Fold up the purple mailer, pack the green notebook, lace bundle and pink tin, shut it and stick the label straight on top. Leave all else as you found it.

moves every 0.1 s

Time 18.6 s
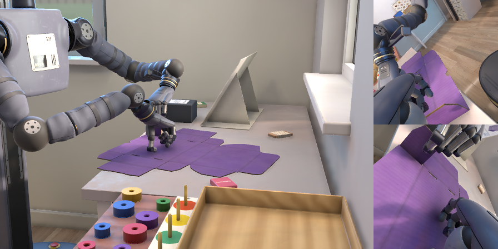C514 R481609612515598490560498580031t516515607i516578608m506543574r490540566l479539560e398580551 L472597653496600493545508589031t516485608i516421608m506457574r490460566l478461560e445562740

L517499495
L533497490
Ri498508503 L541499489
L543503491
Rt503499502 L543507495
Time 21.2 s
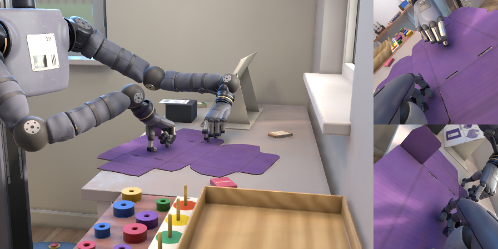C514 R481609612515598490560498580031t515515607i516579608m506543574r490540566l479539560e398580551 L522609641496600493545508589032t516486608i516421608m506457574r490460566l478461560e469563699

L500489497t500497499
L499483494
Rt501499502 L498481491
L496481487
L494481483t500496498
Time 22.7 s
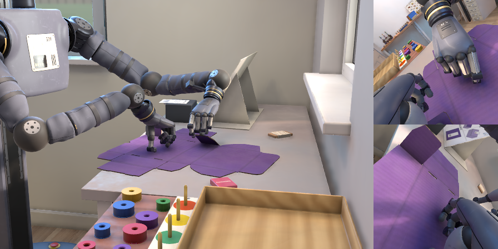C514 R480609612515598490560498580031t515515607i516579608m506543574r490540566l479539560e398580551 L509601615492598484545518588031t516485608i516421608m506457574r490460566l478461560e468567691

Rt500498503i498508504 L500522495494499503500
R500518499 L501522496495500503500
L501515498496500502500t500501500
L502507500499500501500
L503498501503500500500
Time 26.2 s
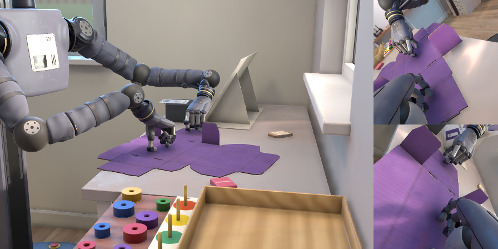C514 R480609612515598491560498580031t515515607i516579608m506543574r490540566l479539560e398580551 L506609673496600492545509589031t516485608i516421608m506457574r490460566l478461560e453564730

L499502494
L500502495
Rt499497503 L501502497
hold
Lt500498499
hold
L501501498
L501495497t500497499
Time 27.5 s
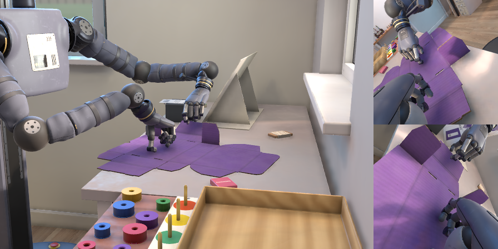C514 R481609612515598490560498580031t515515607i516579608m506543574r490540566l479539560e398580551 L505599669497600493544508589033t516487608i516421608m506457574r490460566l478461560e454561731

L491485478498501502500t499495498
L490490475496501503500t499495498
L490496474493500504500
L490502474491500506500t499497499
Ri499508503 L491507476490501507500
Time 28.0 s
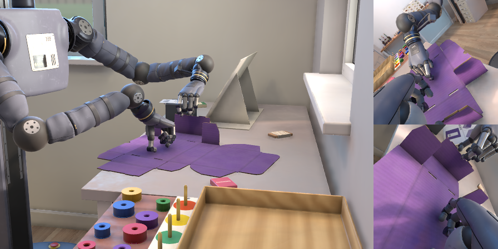C514 R480609612516598491560498580031t515515607i516580608m506543574r490540566l479539560e398580551 L499592659494599486544515588028t516482606i516421608m506457574r490460566l478461560e455563729

L492511478490501506500t499501501
L494514481490500505500t499504502
L495515485491500505500t499505502
Ri499507503 L498510491t499504502
L502505498t501499500i501504499
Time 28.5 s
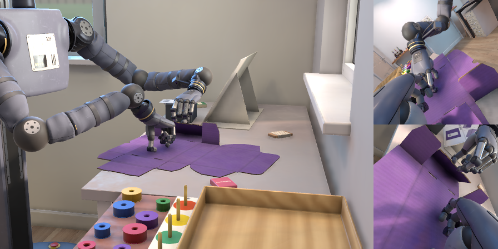C514 R480609612515598491560498580031t515515607i516579608m506543574r490540566l479539560e398580551 L494596648485594470543533584030t515484607i516421608m506457574r490460566l478461560e452570725

L507498508504500499500t501495499l500500499
L510494515507500497500t502489497i501508498m500500497r500500497l501500497
L512495517507500495500t502487497i501509497
Rt500498503 L513499518507500494500t501493498i500504498m500500497r500500497l501500497
L513502517506499494500t501499500i500499500m500500497r500499498l500499498
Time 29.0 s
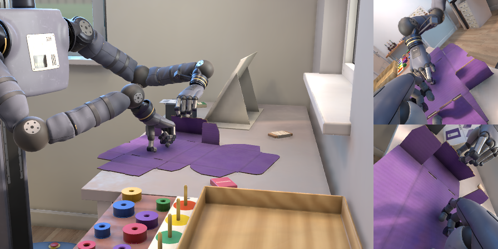C514 R480609612515598491560498580031t515515607i516579608m506543574r490540566l479539560e398580551 L498594656492598480545521587014t517473605i517431605m506456571r490460563l479461557e454565728

L513505517504499494500t500501501i499498501m500500498
L513506517504500494500t500499501i500500501
L512506516504500494500t500497500i500503500
L508504509t500496499i500504500
L504502503501500499500t501495499i501505499
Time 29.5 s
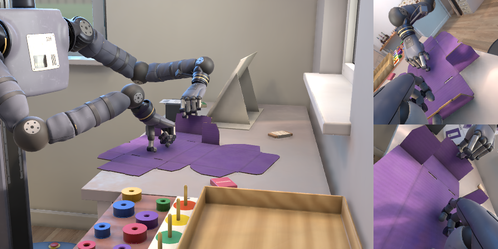C514 R480609612515598491560498580031t515515607i516579608m506543574r490540566l479539560e398580551 L503595664503599487546511588012t517471605i517432606m506456569r490459562l479460555e453562732

Ri499506504 Lt501495499i501504499
L503502500t501495499i501504499m500500499r500500499
Lt500495499i500504500l500500499
Lt500495499i500504500
Ri499507503 Lt501495498i501505499
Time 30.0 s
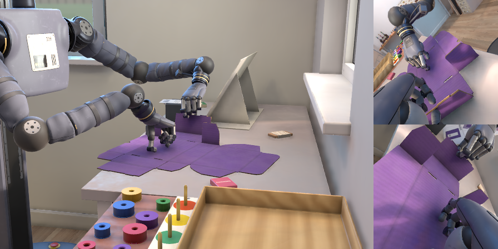C514 R481609612515598491560498580031t515515608i516579608m506543574r490540566l479539560e398580551 L504595664503599487546510588001t518464604i518438605m506456568r490459561l479460555e453562732

Lt501494498i501505498
Lt501494498i501506498r500499499
Lt500494499i500505499m500500499
Lt500495498i500505499
Rt500499502 Lt500493497i501506498
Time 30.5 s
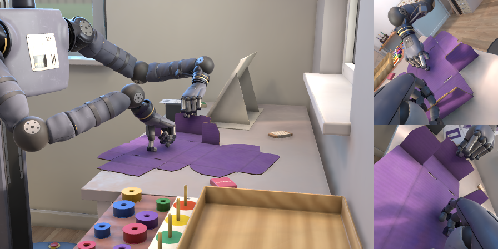C514 R481609612515598491560498580031t515515607i516579608m506543574r490540566l479539560e398580551 L503595664503599487546510588000t518459603i519443605m506457567r490458560l479460555e453562732

Lt501492496i502508497m500499499r499500499l500500499
Lt501491495i502509496
Lt501490494i502510495l500499499
Lt501489494i501511495
L502501499501500500500t501488493i500512493m500500499r500499499
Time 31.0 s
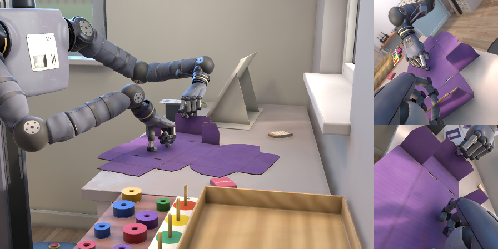C514 R481609612516598491560498580031t515515607i516579608m506543574r490540566l479539560e398580551 L504595664503599487546510588000t519459605i524444607m506456566r490458559l478459553e453562732

L499495494505500498500t501486492
L497488489508499496500t502485491i499514491l501500499
L496485486510499495500
L495485485510499495500t503484490i503515490m500500499r500500499
Ri499506503 L495486484509499496500
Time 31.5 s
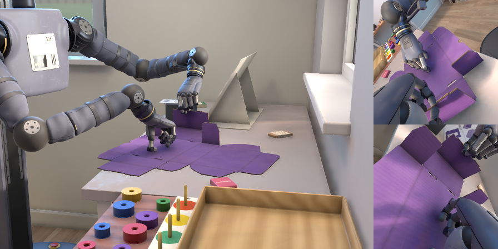C514 R481609612516598491560498580031t515515607i516580608m506543574r490540566l479539560e398580551 L501589659511599502544494589000t517458605i519444607m506456565r490458558l479459553e456559731

L495486484507499497500t504483489i504516489r500500499
L494487484506500497500
L494488483506500497500t504482488i504517488m500500499l500499499
Ri499505503 L494491481506499498500
Rt500499503 L494493481505499498500t504481486i504518486m500499499r500499499
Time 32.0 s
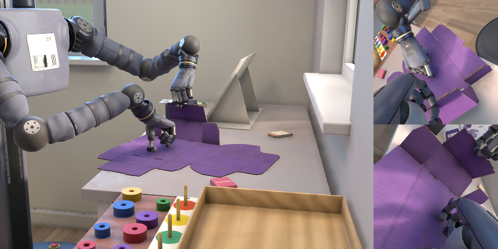C514 R481609612516598491560498580031t515515607i516579608m506543574r490540566l479539560e398580551 L497581651517597515542479588000t517458605i519444608m506456564r490458557l478458552e462558724

L494494481504500498500
Ri500505503 L494495481504500498500
L494498481505500498500
L494501482505500498500
L495502482505499498500
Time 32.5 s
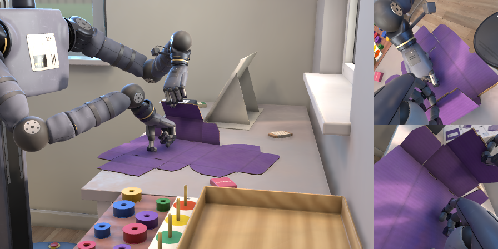C514 R481609612516598491560498580031t515515607i516579608m506543574r490540566l479539560e398580551 L492579642522595524540469586000t517458605i519444608m506455563r490457557l478458551e467558714

L495502484505499499500e509495485
L498502489503500499500e507494493
L502502497500501500500e502497500
Ri500504503 L508502508496501502500e497495514
L512502517494500504500e493493524
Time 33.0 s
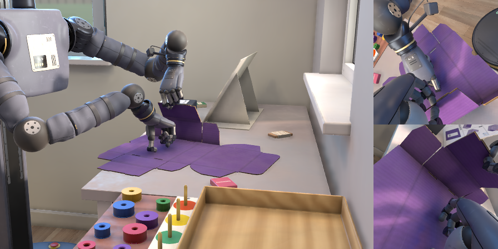C514 R481609612516598491560498580031t515515607i516579608m506543574r490540566l479539560e398580551 L490578639524593527539466585000t518458605i519444608m506455563r490457557l478458551e469556713

L514502521493500505500
Rt501499503 L514503522492501505500
L514505521492501505500t504482487m500500499r500500499l500500499
L514508520492501505500
L513509519492501504500
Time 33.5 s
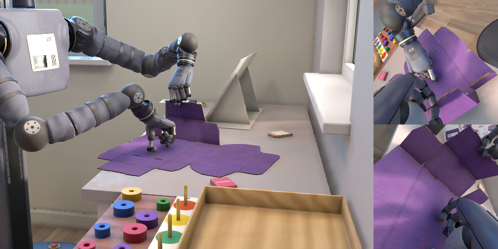C514 R481609612516598491560498580031t515515607i516579608m506543574r490540566l479539560e398580551 L496580650516598513542482589000t518458605i519444608m506455563r490457556l478458551e463554725

L512509518493501504500t503486491i503514490
L509507512496501503500t501495497i501505497
Lt500501500i500499500
Lt500502500i500498500
Lt500504500i500496500
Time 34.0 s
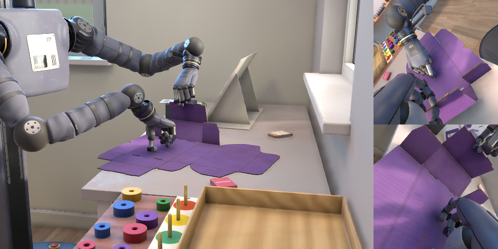C514 R481609612515598491560498580031t515515607i516579608m506543574r490540566l479539560e398580552 L499582655513599506544489589000t518459605i519443608m506455562r490457556l478458551e460554730

Lt500505501i500496500
Lt500509501i499494500m500501505r500502503l501502503
Ri500504503 Lm500502507r500502506l501502505
Lm500501508r500501504l500501504
Lt500502500m500500506r500500502l500501506
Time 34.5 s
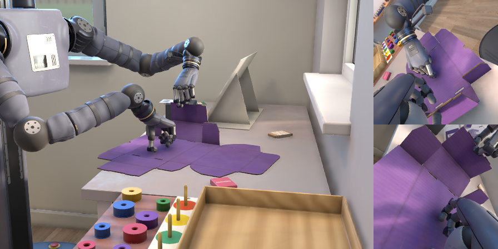C514 R481609612515598491560498580031t515515607i516579608m506543574r490540566l479539560e398580551 L499582654513599506544489589007t517469606i518436608m506457569r490459561l478460555e460554730

Lm500500505r500500502
Lt500501500l501501503
Lr500500502l501500501
Lr500500502
Lr500500502
Ri500503503 L503500498t500505500i499496500r500500502
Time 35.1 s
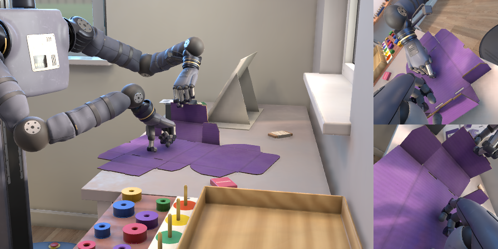C514 R481609612515598491560498580031t515515607i516579608m506543574r490540566l479539560e398580551 L499582654513599506544489589009t517470606i518436608m506457574r490459564l479461559e460554730

L506490491499499500500t500505501i499495500
R500517498 L507482481497498500500t500504500r500501501
R499508497 L499489471496496499500t499509501i499492500r500501501
R498499496 L489502465495495498500t499504500i499496500
R494492494500499502500i500503502 L486509468495495499500t498508500i499492500
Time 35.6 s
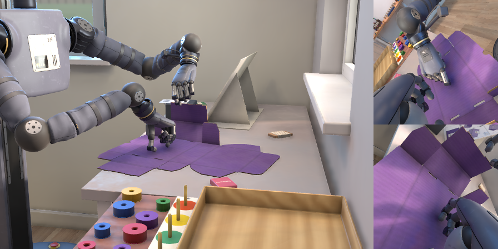C514 R480608611514599490560500580032t516515610i516582611m506543574r490540566l479539560e399580551 L497578641514599500538494592023t516480607i516427608m506457574r490460566l479461559e463556724

R487486491501498501500t500499501i500500501 L487511475497496499500t500502499i500497500
R477487486503497502500t500504499i500494498m500500499r500500499l500500499 L487514478t499507504i499493504
R468494481504496503500t500508498i501489497m500500497r500500497l500500497 L487516478499498499500t499504502i499497502
R464497478505495504500t501512497i502486496 L488518479499497499500t499507508i499494508
R463498477505495504500i501491498m500500497r500500497l501500497 L489518479498497499500t500504505i500495506
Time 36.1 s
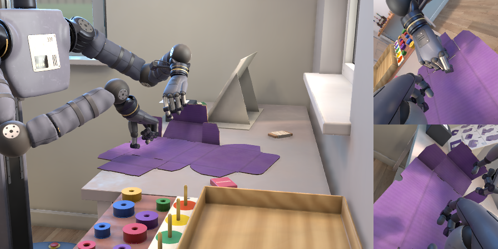C514 R465603602509600498554497584017t516524608i517569607m506544572r490540563l479539557e389580540 L490586629516599499533496594036t515488613i515418614m506457574r490460566l479461559e462562719

R464497478505495504500t500493499i499507500m500500502r500500502l500500502 L489517479498498500500t500507509i500493509
R465497479505495504500m500500503r500500502l500500502 L488517479499498500500t500503504i500497504
R469500482505496504500i499509501 L489518480499497499500t500505507i500498507
R475502486504497503500r500500501l500500501 L490518483498497499500t500503505i500498504
R481503491502497502500 L493516489t500504505i500494504
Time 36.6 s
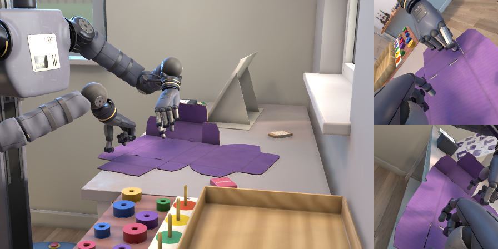C514 R448603592504600506548492587030t516515608i516578608m506544574r490540565l479539559e373580529 L485596618517599497528498596047t515496623i515411624m506457574r490460566l479461559e460569713

R486504495 L497513495i500497502
R489505496500499500500 L499512499t502506501i500494501
R489505496501499500500 L500512500t501503500i500499500
R489505496501498500500 L500513500t499507500i500495500
R490505496 L500513500t498503500i500498500
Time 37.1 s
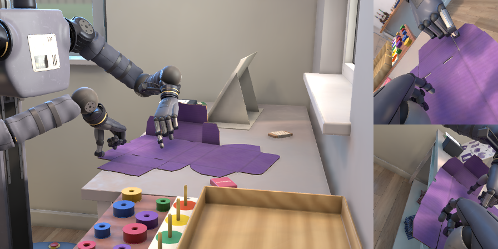C514 R441605590504600508545492589031t516515607i516578608m506544574r490540566l479539559e365579526 L484603617517599497528498596058t515503624i515403625m506457574r490460566l479461559e458572712

R494503498 L500513500t499505500i500495500
R498501499 L500512500t500503500
L500512500
L500515501501500500500
L501520501
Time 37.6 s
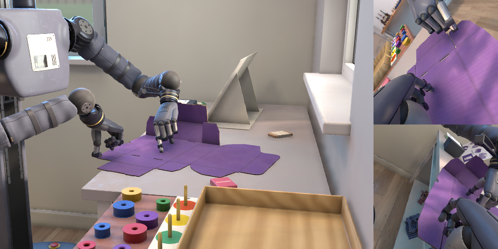C514 R440606590504600507545492589031t516515607i516578608m506544574r490540566l479539559e364579526 L484606617518598495528500596064t514507624i513401625m506457574r490460566l479461559e457573713

L501524502i502499500
L502525502t502499500i503498500
hold
Lt504498501i505497500
L503525503
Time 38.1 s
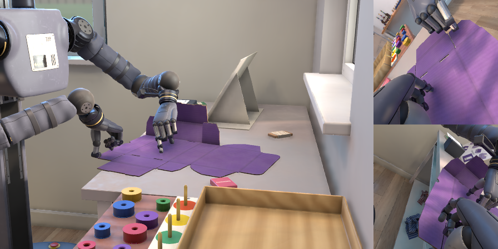C514 R439606590504600507545492589031t516515607i516578608m506544574r490540566l479539559e364579526 L484606616519598495528500596066t513509624i513399625m506457574r490460566l479461559e457573713

Lt504496501i505499500
Li504500500
R505502499 Lt502491502i502507502m500500499r500500499
R506502499 Lt502485503i502515504m500500497r500500497l500500497
R506502499 Lt502488503i502513504
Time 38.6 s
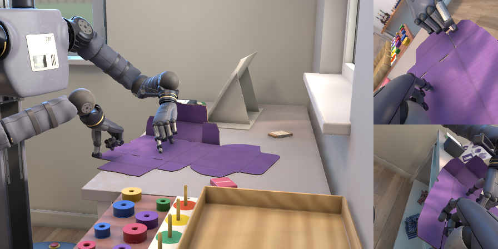C514 R440606590504600507545492589031t516515607i516578608m506544574r490540566l479539559e364579526 L484606616519598495528500596067t513509623i513397624m506457572r490460564l479461558e457573713

Lt502490502i502510503m500500497r500500497
Lt502489503i502512503m500500497r500500497l501499498
Lt503483503i503516503m500500497r500500497l501499498
Lt503481504i503517504m500500497r500500497l500499498
R504503500502500499500 Lt503478504i503518504m500500497r500500497l500500498
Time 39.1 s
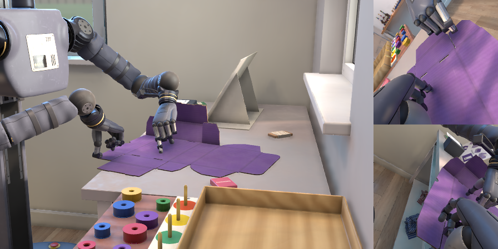C514 R440606590504600508545491589031t516515607i516579608m506544574r490540566l479539559e364579526 L483606616519598495528500596067t512510623i512399625m506457568r490460560l479460554e457574712

R504506501505500498500 Lt503477504i503519504m500500497l500500498
R504509501505500498500 Lt503476504i503520504m500500497r500499498l500499498
R504510501 Li503521504
R504507501 Lt503475504m500499498l500499499
R505504502 Lr499499499l500499499
